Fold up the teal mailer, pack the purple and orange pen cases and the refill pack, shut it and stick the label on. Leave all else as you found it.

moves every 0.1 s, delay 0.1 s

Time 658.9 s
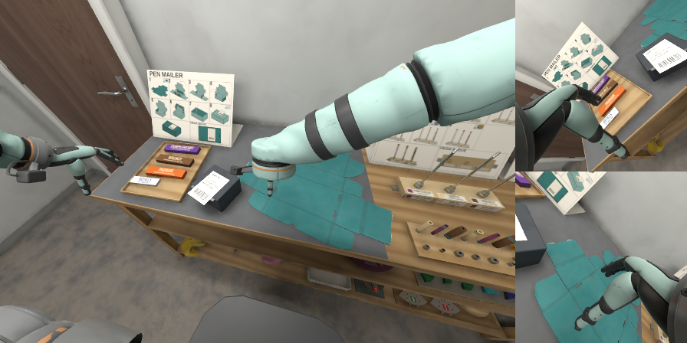C548 R510598328500600500524500597080t513490603i518589604m503590605e560510281 L401582320500600500476500403081t513510603i518411604m503411605e368567235

hold
hold
hold
hold
R499499498499501501500
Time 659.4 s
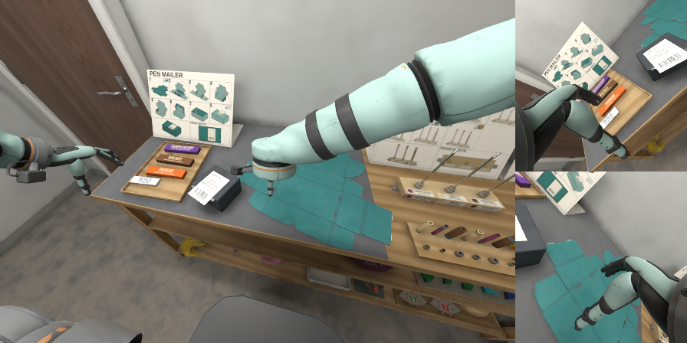C548 R510598328500600500524500597080t513490603i518589604m503590605e560510281 L401582319500600500476500403081t513510603i518411604m503411605e368567235

R496501496497503505500
R492503492495506510500e504504502
R488504488492509515500e504504502
R483504485489513521500e507508504
R476503483485517526500e512511505
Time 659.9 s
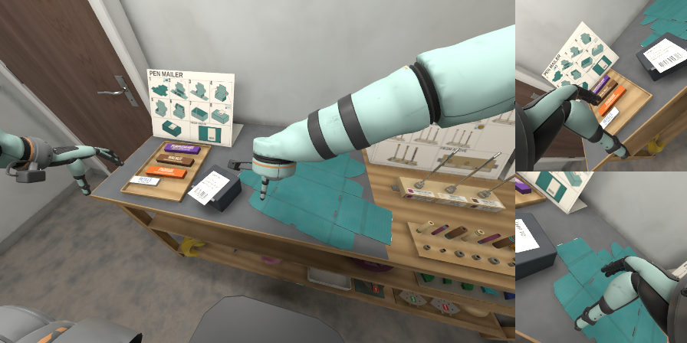C548 R504600324481598491534515593080t513490603i518589604m503590605e562512281 L401582319500600500476500403081t513510603i518411604m503411605e368567235

R471499482481521531500e514513505
R468492483478526535500e517515505
R465483486474531539500e519517505
R465473492469535542500e520520505
R468465500465539544500e523522503
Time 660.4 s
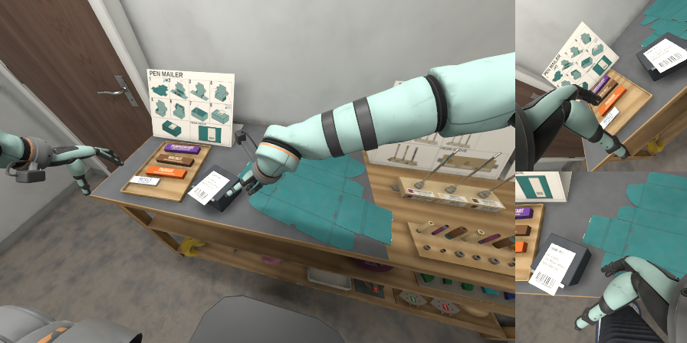C548 R484594315420557483542574553080t513490603i518589604m503590605e570518284 L401582319500600500476500403081t513510603i518411604m503411605e368567235

R475456512461543546500e524523503
R486450524456546548500e526527502
R501449537452548549500e527527500
R519453548449548550500
R537461555446548552500
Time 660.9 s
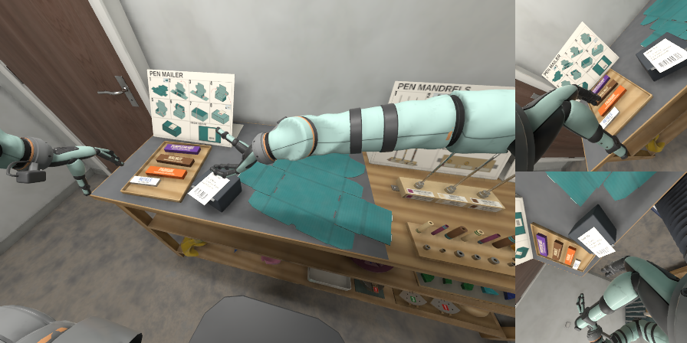C548 R476568331415486551465588467080t513490603i518589604m503590605e582529285 L401582319500600500476500403081t513510603i518411604m503411605e368567235

R553474558445549554500
R566490556445548554500
R576505549446547554500
R582520538448547553500
R584532527452547550500
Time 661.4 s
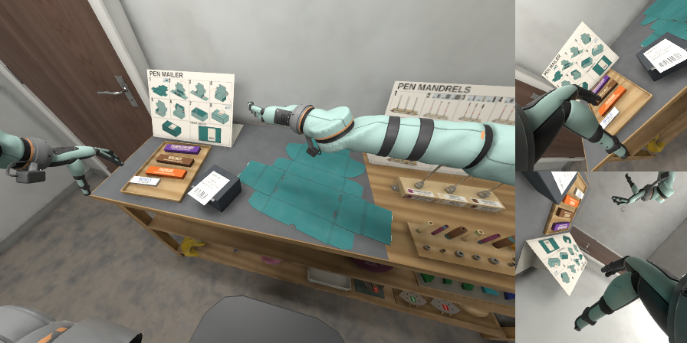C548 R513563362494530595403476502080t513490603i518589604m503590605e597543281 L401582319500600500476500403081t513510603i518411604m503411605e368567235

R583539515456548546500
R581543502460548540500
R576543491463546532500
R570541483466544524500e512514489
R563536476469539516500e509514491
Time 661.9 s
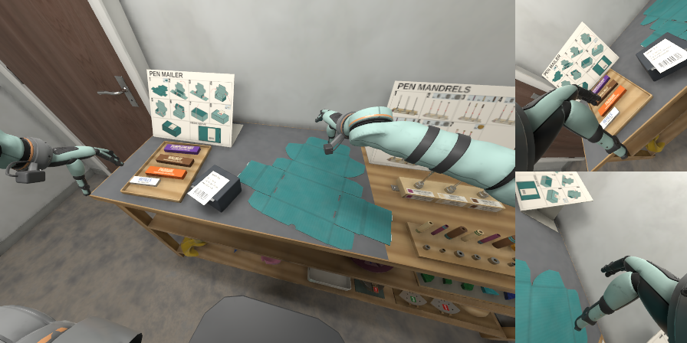C548 R557588364509592538482464592080t513490603i518589604m503590605e608555273 L401582319500600500476500403081t513510603i518411604m503411605e368567235

R554529472472533510500e507510492
R545521471475526506500e505507494
R536516472478520504500e503506496
R529511474481516502500e502504497
R523507478484512501500e501503498
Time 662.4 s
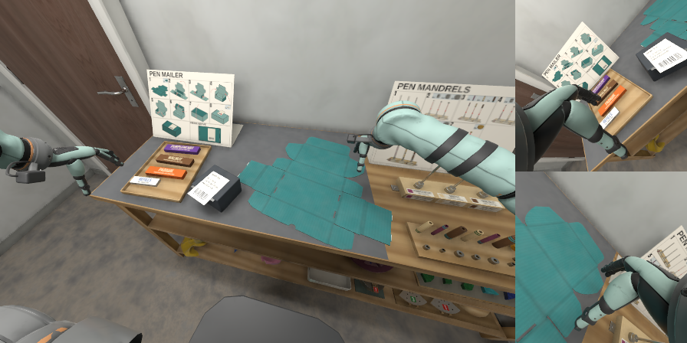C548 R582602348500599488535511593080t513490603i518589604m503590605e613561268 L401582319500600500476500403081t513510603i518411604m503411605e368567235

R518504482488509501500e501503499
R513502486491506500500e501502499
R507501491494503500500e499501501
R503499495
hold
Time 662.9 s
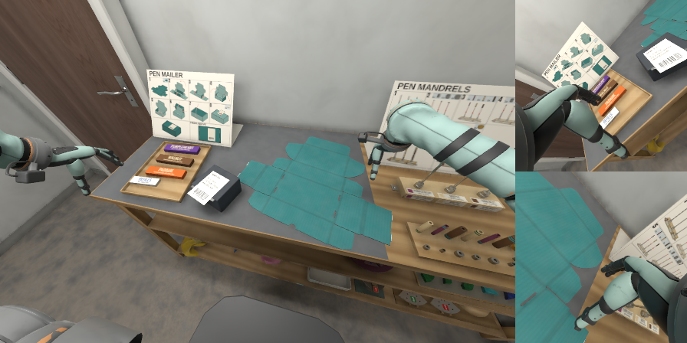C548 R589605340496596471546528584080t513490603i518589604m503590605e614562267 L401582319500600500476500403081t513510603i518411604m503411605e368567235

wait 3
R501499499
R501498498
R501497498
hold
R501498499500501500500
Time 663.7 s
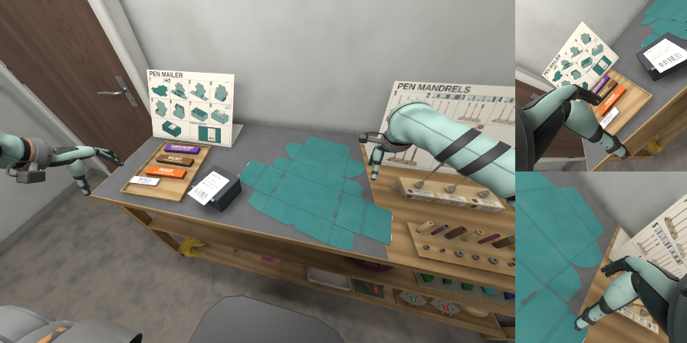C548 R589604340496596471546528584080t513490603i518589604m503590605e614561266 L401582319500600500476500403081t513510603i518411604m503411605e368567235

hold
R500499499500500500500
hold
L501500501500500499500
L502502504500500498500e502508509
L504505508500499497500e503514513
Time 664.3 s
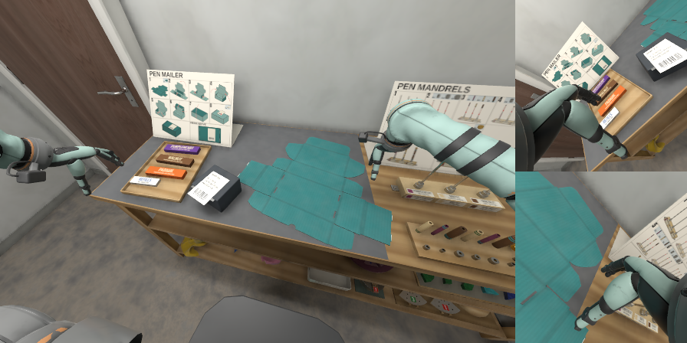C548 R589604340496596471547528584080t513490603i518589604m503590605e614561267 L401582320501600500476500403081t513510603i518411604m503411605e368567235

L507508512499499495500e504516517
L510510515499500494500e506520521
L515511519499501494500e509523527
L520512523499502494500e512524533
L527512527498503494500e515523538
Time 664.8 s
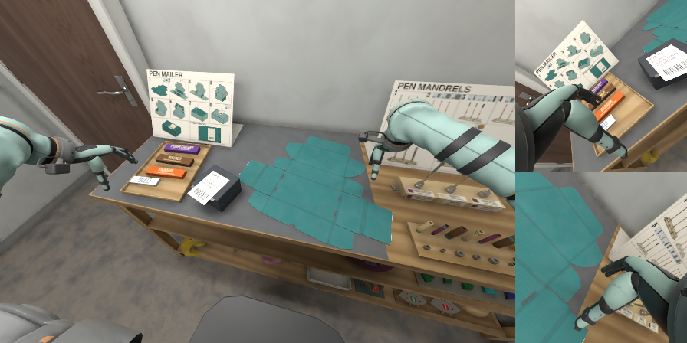C548 R589604340496596471547528584080t513490603i518589604m503590605e614561267 L406588328510599497476500403081t513510603i518411604m503411605e371577245

R501499498 L536510530498505494500e520522544
L544507532498507495500e524518549
L551504533498508497500e528513553
L557499531498509499500e533508555
L563495528497509501500e538502556
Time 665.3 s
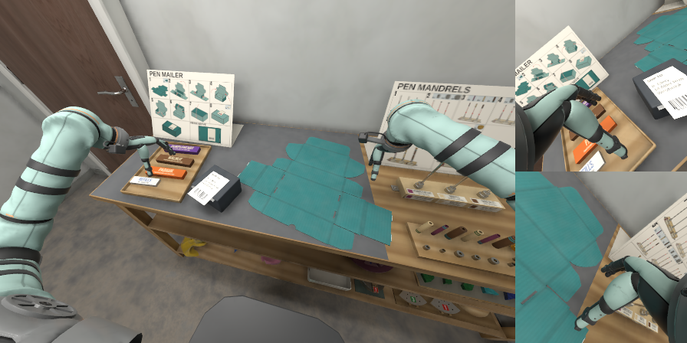C548 R589604340496596471547528584080t513490603i518589604m503590605e614561266 L427594345519598490466497406081t513510603i518411604m503411605e382587271

L567493524496509503500e541495555
L568490519495508504500e544488552
L567487513495507506500e546483547
L564484508497506509500e547478542
L557482504498505510500
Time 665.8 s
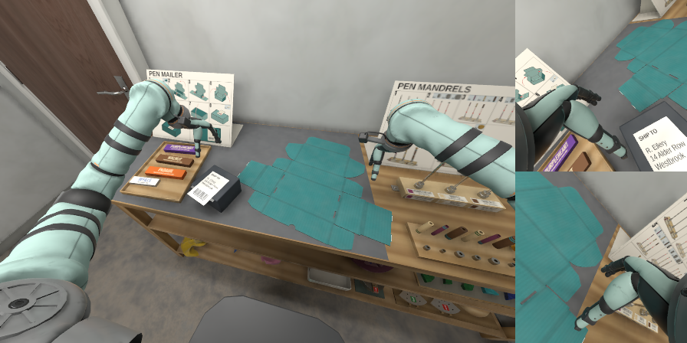C548 R589604340496596471547528584080t513490603i518589604m503590605e614561266 L462591357509597477452484414081t513510603i518411604m503411605e404581300

L550481502500504511500
L542480500502502512500
L533480499503501511500
L525482499504501509500
L518485499504501507500
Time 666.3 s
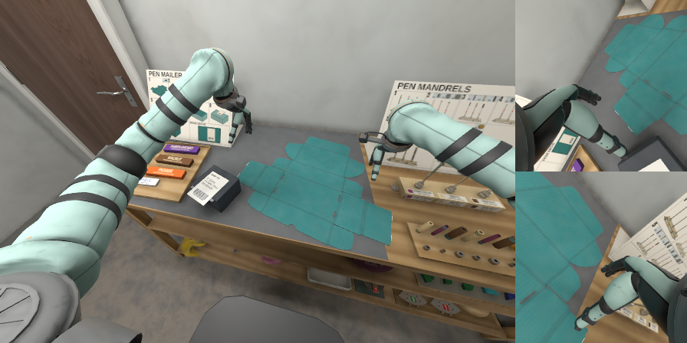C548 R588604340496596471547528584080t513490603i518589604m503590605e614561266 L487581359486596477451473417081t513510603i518411604m503411605e426566315

L512489499503500505500e514486505
L506493499e508490503
L501497499501500500500
hold
hold
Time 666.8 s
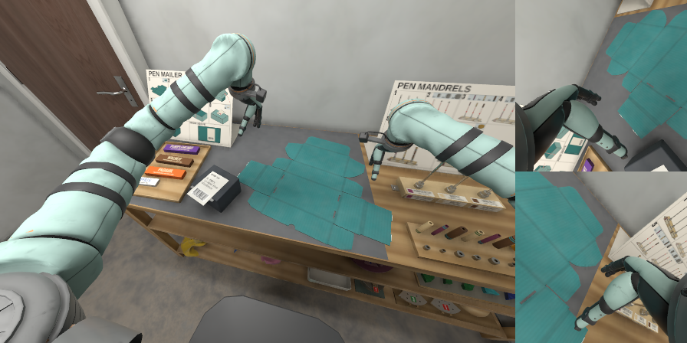C548 R588604340496596471547528584080t513490603i518589604m503590605e614561266 L493577360478596481453472416081t513510603i518411604m503411605e432559317

hold
L500498498
hold
R499505499 L504513502
R499515499 L510535508
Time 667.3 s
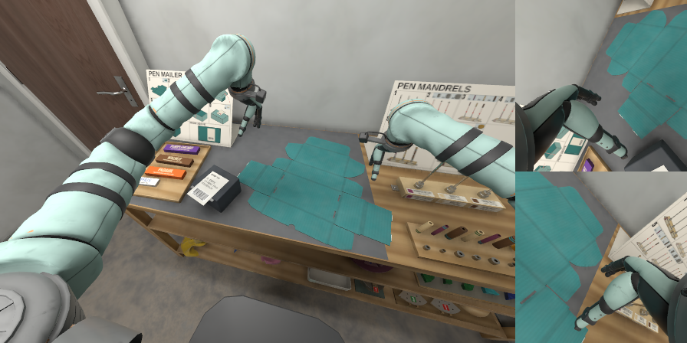C548 R588605340496596471547528584080t513490603i518589604m503590605e614561266 L493578360478596481453473416081t513510603i518411604m503411605e432559317

R499520499 L515548511
R499520499 L516552512
R500518499 L515552510
R500516499 L513551509501500500500
R499514498 L509547506
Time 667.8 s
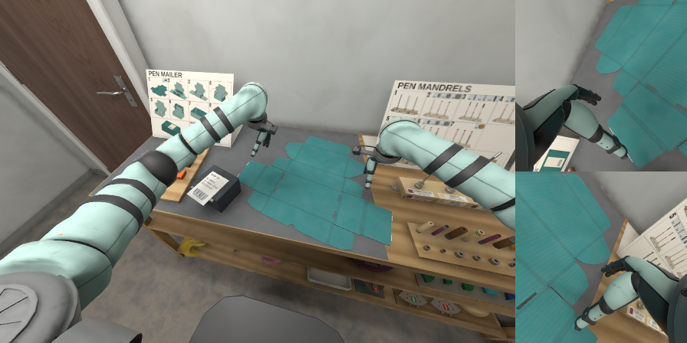C549 R588616340496596471547528584080t513490603i518589604m503590605e613567265 L501605366477595480454471416081t513510603i518411604m503410605e439573315

R499512498 L504541502
R499508499 L501526500
L499510499
hold
hold
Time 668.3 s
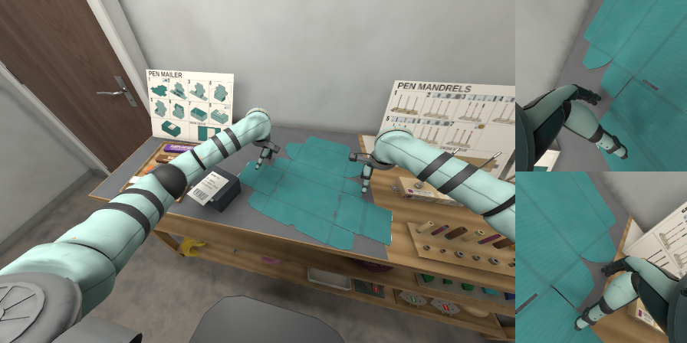C549 R588621340496596471547528584080t513490603i518589604m503590605e612570265 L503621368477595481453472416081t513510603i518411604m503410605e443581312

hold
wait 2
R498498499 L499497498
hold
R499498499
L499498499
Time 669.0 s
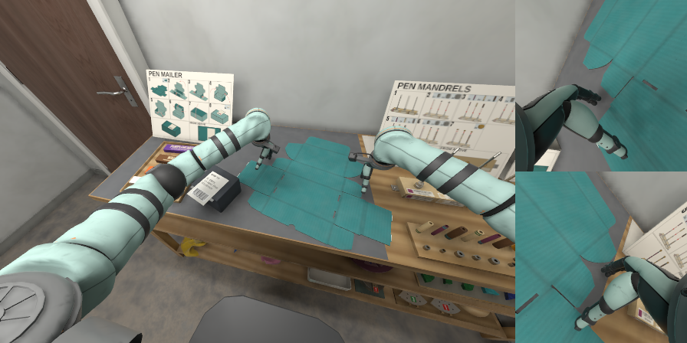C548 R588621340496596471547528584080t513490603i518589604m503590605e612570265 L503620368478596481453472416081t513510603i518411604m503410605e443582312

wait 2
R499500499 L499500499
R499502499 L499502499
R500503499 L500503499
R500503499 L500503498
R499503499 L499503498
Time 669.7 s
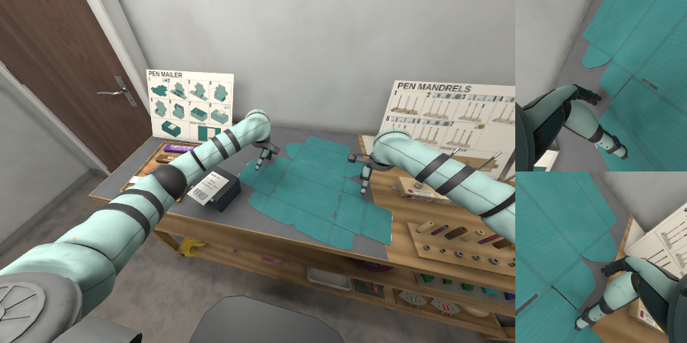C548 R588622340496596471547528584080t513490603i518589604m503590605e612571265 L503622368478596481453472416081t513510603i518411604m503410605e443582312

R499502499 L499502499
R499502499 L499502499
R499503499 L500502499
R499503499 L500503499
R499503498 L499503499
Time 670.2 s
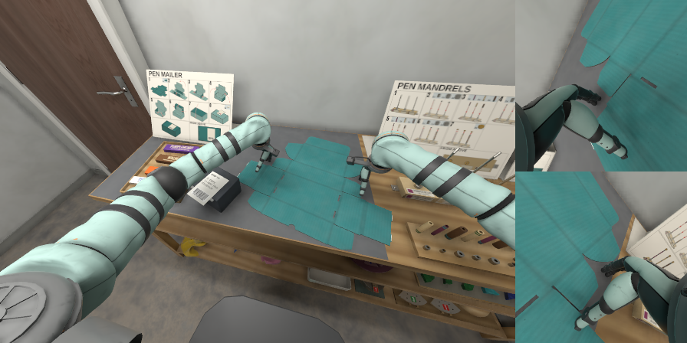C548 R588624340496596471547527584080t513490603i518589604m503589605e612572265 L503624368478596481454472416081t513510603i518411604m503410605e443583312

R500498499500500500500 L499498499
R500498499
hold
hold
hold
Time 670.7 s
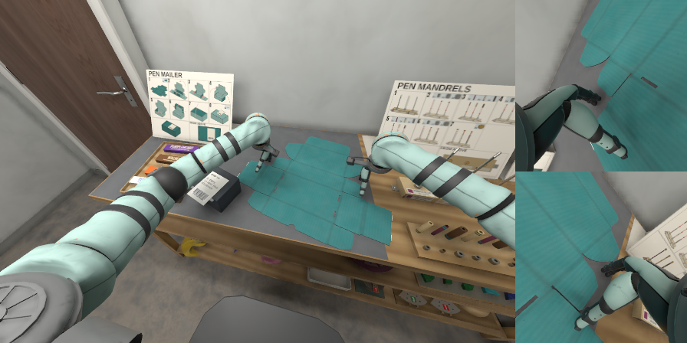C548 R588624340496596471547527584080t513490603i518589604m503590605e612572265 L503624368478596481453472416081t513510603i518411604m503411605e443583311

hold
R494499499 L500500496
R488500500499500500500 L501501493
R486500502 L501501492
R486500502 L501501491
R488501502 L502501491
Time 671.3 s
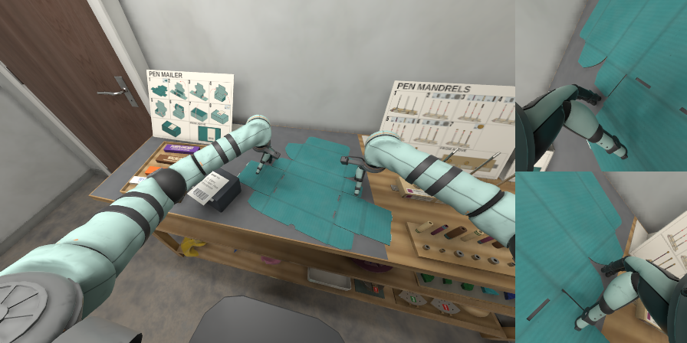C548 R584625341496596471547527584080t513490603i518589604m503590605e610572267 L503625366478596482453473416081t513510603i518411604m503409605e442584311

R491501501 L502500493
R495500496m502500501 L501500494499501500500m502502501
R498500491499501501500 L501500494499502500500
R499501484499503501500m502498501 L502500492499503500500m502503501
R500501478499505501500m501496501 L503501490499504500500
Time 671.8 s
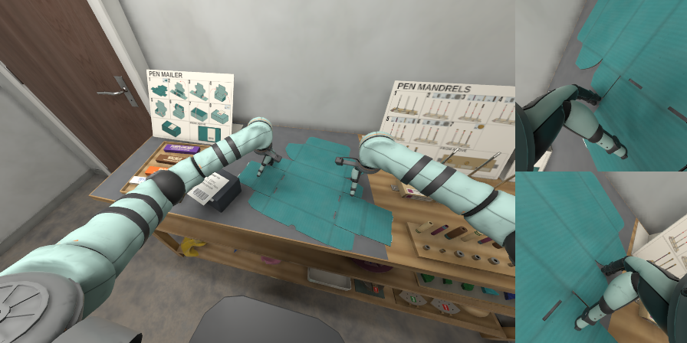C548 R581624339496596471548527583080t513490603i518589604m504593605e609572268 L505625362477596482452473417081t513510603i518411604m503409605e441585311

R500501474499505501500m501495501 L504501488499505501500
R500501472499506501500m500495501 L505500487499506501500m502502501
R501501470498507501500 L507500486499507500500
R501501468498507501500m499497501 L507501485499507500500
R502501468498506500500 L508501485499507500500
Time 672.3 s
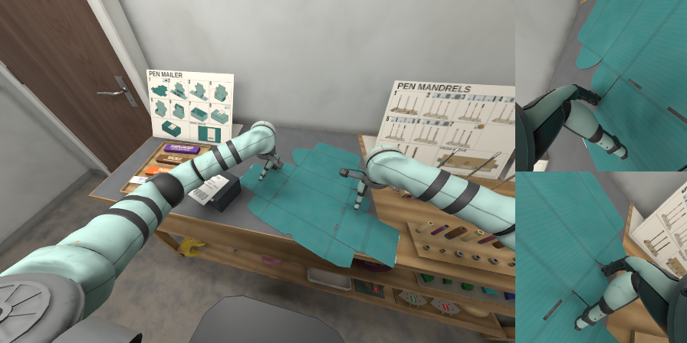C548 R581625325492596473557527578080t513490603i518590604m505590605e616571260 L508625356476596485443474422081t513510603i517411604m504412606e440587310

R503501469498506500500m498497501 L509501485498506500500
R504501472498506501500i500499501 L510501485498506501500m501500500
R504501475498505501500m498498500 L511501486499505501500i501500500
R505501479498504501500m499499500 L510501488499504500500m502499500
R504501483499503501500i500501500 L507500489499503500500
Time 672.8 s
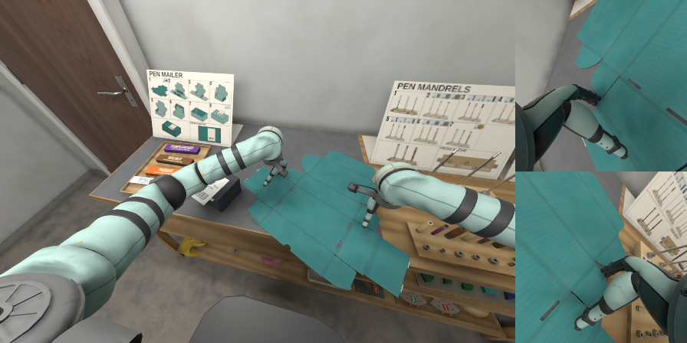C548 R582625311490596473564527572080t513489603i518588605m503588605e623568252 L513625350474596488436473428081t513510603i517411604m503412605e442588310

R503500488499502500500i500502499m499501501 L505500492m501498500
R502500492 L503501495499501500500
hold
R500501498 Lm501498500
Rm499500500
Lm501498500
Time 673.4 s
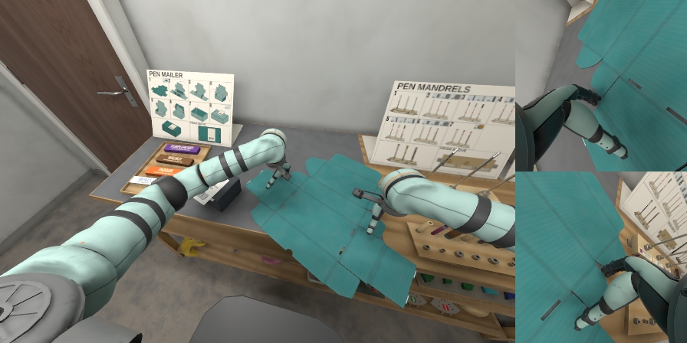C548 R583624307490596473566527571080t513489603i518589604m503589606e625567249 L515625347474596488434474430081t513510603i518411604m503411605e443589309

R500501498499501501500m499501500 L500500498
R501501495 L501500495499501501500m501497500
R502500490499501501500 L502500492
R502500485 L503500487
R502501481 L501501481m502500500
R499501482499499501500 L496501478499499500500
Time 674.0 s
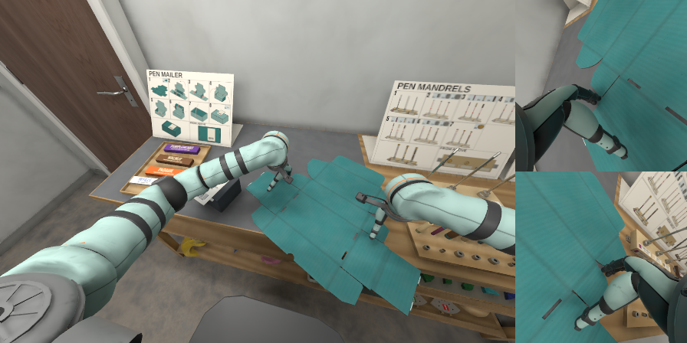C548 R584624302489596474566527570080t513489603i518590604m503591605e627566246 L516624343474596489434473430081t513510603i518411604m503408605e443589309

R496501484499497501500 L491501477499497500500m502502500
R493501487499496500500m500497501 L487500478498496501500i500501500m501503501
R492501489498496500500m500496501 L485500479498496501500m500503501
R491500491498495501500i500499501 L485500480499495501500m500503501
R491500493499495501500m501495501 L485501480499494501500i500501500m500503501
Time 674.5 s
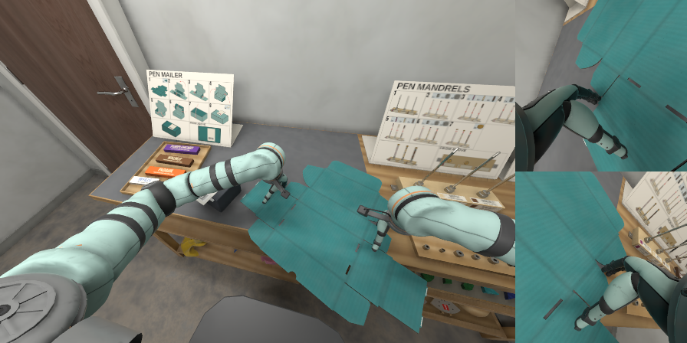C548 R581624296491596473562527574080t513490603i518590604m502592605e628565243 L510624332475596487438474426081t513510603i518411604m505409605e436591307

R491501495499494501500 L484501480499494500500m499503501
R491501499499493501500i501498501 L482500482499493500500
R491500506499491501500 L482500484498491501500i500502501
R491500513499490501500m502498501 L483500487498490501500i500504501
R494500517499490500500m502500500 L486501491499490501500i500505501m500502500
